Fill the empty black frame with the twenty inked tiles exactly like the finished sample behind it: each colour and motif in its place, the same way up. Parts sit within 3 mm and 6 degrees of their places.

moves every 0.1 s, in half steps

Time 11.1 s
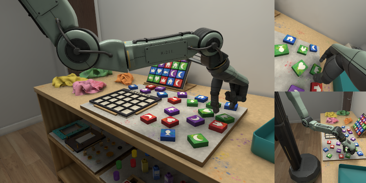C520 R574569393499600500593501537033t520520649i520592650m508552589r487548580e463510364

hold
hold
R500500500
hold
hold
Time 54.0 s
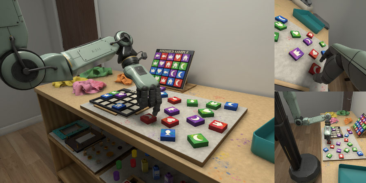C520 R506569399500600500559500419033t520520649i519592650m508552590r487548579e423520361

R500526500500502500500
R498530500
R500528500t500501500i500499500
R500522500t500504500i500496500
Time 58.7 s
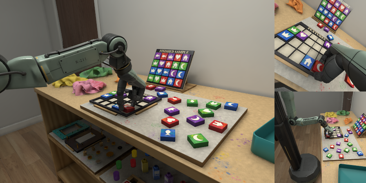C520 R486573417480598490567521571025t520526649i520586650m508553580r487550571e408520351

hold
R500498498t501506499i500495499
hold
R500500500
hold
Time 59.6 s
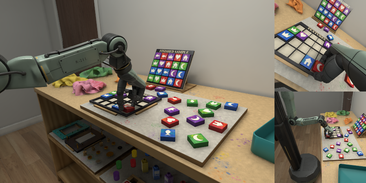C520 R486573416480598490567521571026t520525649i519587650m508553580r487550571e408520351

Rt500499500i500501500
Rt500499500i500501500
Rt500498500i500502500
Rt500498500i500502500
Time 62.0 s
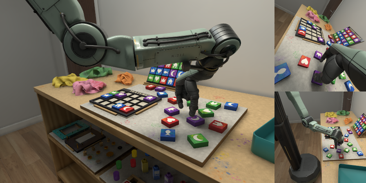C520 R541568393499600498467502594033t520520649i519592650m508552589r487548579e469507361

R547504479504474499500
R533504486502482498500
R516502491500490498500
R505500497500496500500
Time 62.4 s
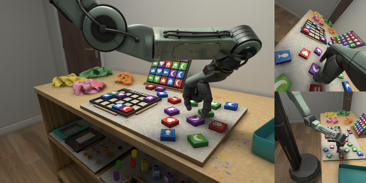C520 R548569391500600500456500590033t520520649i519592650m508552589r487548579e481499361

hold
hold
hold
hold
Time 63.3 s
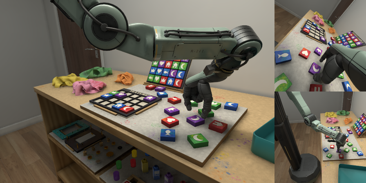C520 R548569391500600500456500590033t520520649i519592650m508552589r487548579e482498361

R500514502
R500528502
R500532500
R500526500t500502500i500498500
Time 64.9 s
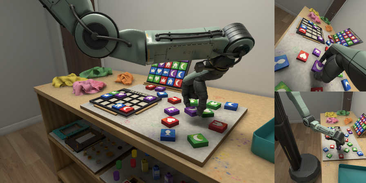C520 R545567393500600499468501595024t520526649i520586650m508552581r487549572e476502361

R459496528498550502500r500501499
R455498531500556502500
R452500533500558502500
R450502535500562502500
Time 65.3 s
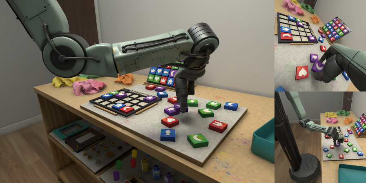C520 R535567399498600498511502599024t520526649i520586650m508552580r487550571e456513361

R448502536498566502500
R450500535498564502500
R452500533500560502500
R453502531502558502500
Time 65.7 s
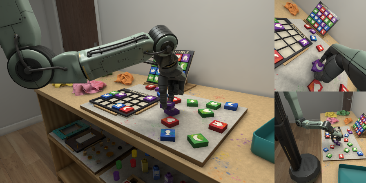C520 R524567407495600498556504583024t520526649i520586650m508552580r487550571e434519360

R457502528502554502500
R460500526500550502500
R462500527500550502500
R462500527502548502500
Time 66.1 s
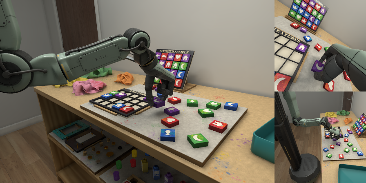C520 R515567413493600501583506555024t520526649i520586650m508552580r487550571e420520358

R462500525502548502500
R463500523502546502500
R464502525502546502500
R464502525500546502500
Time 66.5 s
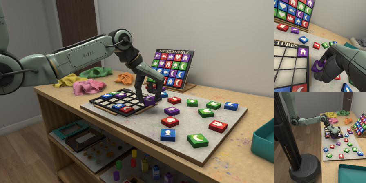C520 R507567418492600504597507522024t520526649i520586650m508552580r487550571e414520354

R464500525502546502500
R464500525502548502500
R462500525502548502500
R460500526502550502500
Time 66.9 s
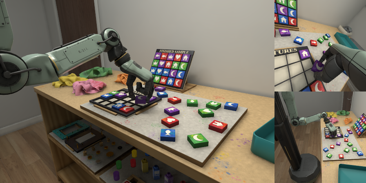C520 R498567424494599508599507486024t520526649i520586650m508552580r487550571e415520354

R457500528504554503500
R455502530504556503500
R450506533503560505500
R452508533501558504500
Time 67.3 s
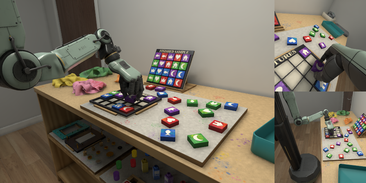C520 R488568430498599513583509445024t520526649i520586650m508552580r487550571e420520360

R467506524501542504500
R481504512501524504500
R491502504499510504500
R498500502500504502500
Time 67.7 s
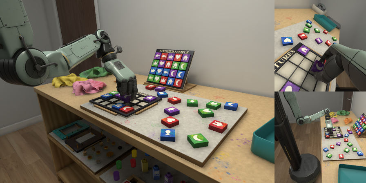C520 R484568433499599513573510432024t520526649i520586650m508552580r487550571e422520366

hold
R500500500500498502500
R500500500
hold
R500502500
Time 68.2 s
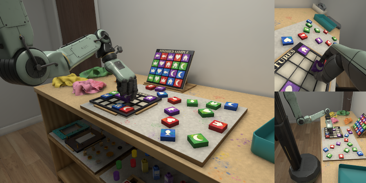C520 R484568433498599513573510432024t520526649i520586650m508552580r487550571e423520366

R498514500502502500500
R498522500504502501500
R498518500
R500512498
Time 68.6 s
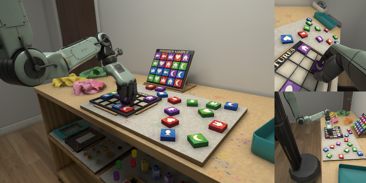C520 R484572433498599515572512432024t520526649i520586650m508552580r487550571e422520365

R500506498
R501504496
R500504498
R500506502496500499500
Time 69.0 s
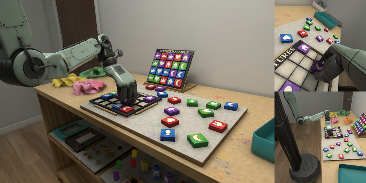C520 R484573432498599515572512432024t520526649i520586650m508552580r487550571e422520365

R499508506484500499500
R498508508474500497500t501506499i500496500
R500504508482500498500
hold
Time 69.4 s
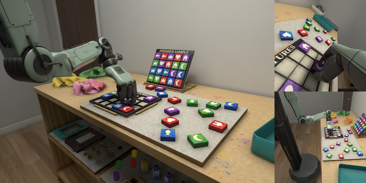C520 R484575433500600502572501431024t520527649i519587650m508552580r487550571e424519371

hold
R498500498500500500500
hold
Rt501503499i500497499
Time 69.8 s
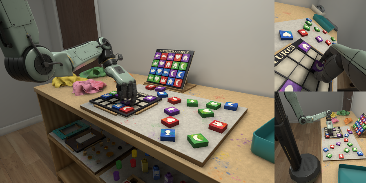C520 R484575433500600501572501431024t520527649i519587650m508552580r487550571e425519372

Rt500501500i500499500
Rt500499500i500501500
hold
Rt500499500i500501500
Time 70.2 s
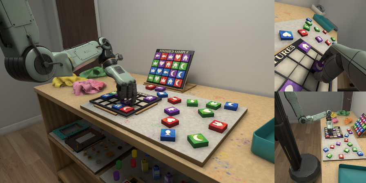C520 R484575433500600501572501431026t520525649i519588650m508552580r487550571e425519372

Rt500499500i500501500
Rt500497500i500504500
Rt500497500
Ri500502500m500500502r500499502
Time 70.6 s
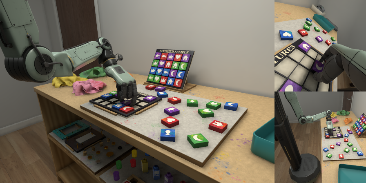C520 R484575433499600501572501431030t520523649i519591650m508552580r487550571e425519372

Rm500500505r500499505
R502498500t500498500m500500507r500499506
R500490500m500500506r500499505
R500480500m500500504
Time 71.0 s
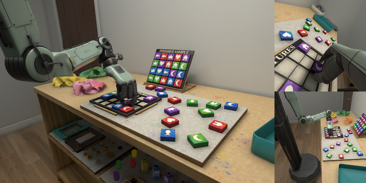C520 R484574433499600501572501431032t520521649i519592650m508552587r487549578e425519372

R503472496r500500502
R511468488500502500500
R528478471500504500500
R547488452498508500500
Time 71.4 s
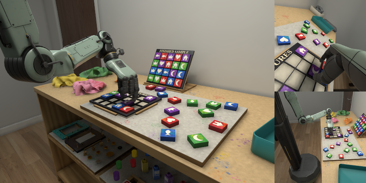C520 R487568430499600502571502430032t520520649i519592650m508552589r487548579e425519371

R563496433498512500500
R573498423500512498500
R576500420498512498500
R576500418498514498500
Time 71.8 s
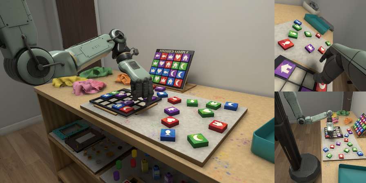C520 R502567414499600501565501424032t520520649i519592650m508552589r487549579e426519367

R578500418498514498500
R578502420498514500500
R571504425496512499500
R560508437496510497500
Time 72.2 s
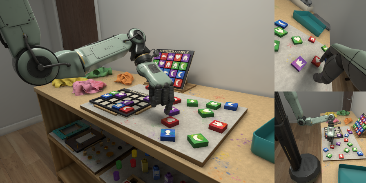C520 R519568397499600501557502418032t520520649i519592650m508552589r487549580e431519367

R541508458498508498500
R523504476
R510500492
R502500498498500498500
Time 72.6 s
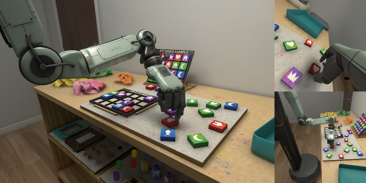C520 R525569390499600501554501416032t520520649i519592650m508552589r487549580e434519367

hold
hold
R500516500
R500530500
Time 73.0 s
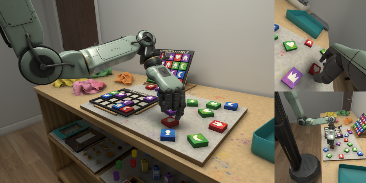C520 R525570390500600500554500416032t520520649i519592650m508552589r487549580e433519367

R498532500
R500526502t500502500i500497500
R500518502t500505500i501493500
R500508502
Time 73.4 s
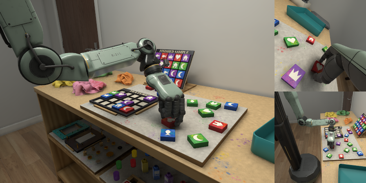C520 R525576391500600500554500416029t520522649i520589650m508552589r487549580e433519367

R500502500t500505500
Rt500501500i500496499
Rt500504499i500494498m500500497r500500497
R500498500i500494499m500500496r500500496
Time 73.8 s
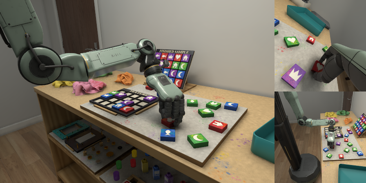C520 R525577391500600500554500416025t520524649i520585650m508552588r487549579e433519367

R500488500500502500500t500506499
R500476500m500500496r500500497
R499464504500496500500m500500496r500500497
R496458511498490500500r500501497
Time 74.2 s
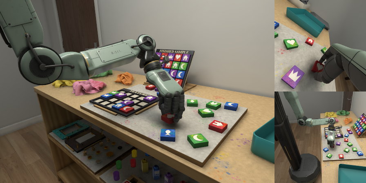C520 R525572391500600500554500416025t520525649i520585650m508552583r487549574e433519367

R488468530498474500500i501494499m500501497
R479484553496454501500r500501498
R470496576494436501500
R464498593496424499500
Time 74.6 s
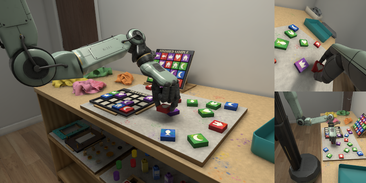C520 R521567402500600497578498438025t520525649i520585650m508553580r487550571e428519365

R459500598496418497500
R459500598496416497500
R459502598497416495500
R462502596499416496500
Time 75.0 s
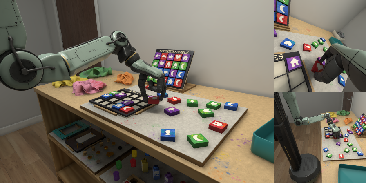C520 R512567423506600494600494496025t520525649i520585650m508553580r487550571e421520360

R462502594501418496500
R463502592501420496500
R464502586501424496500
R470504577503432496500
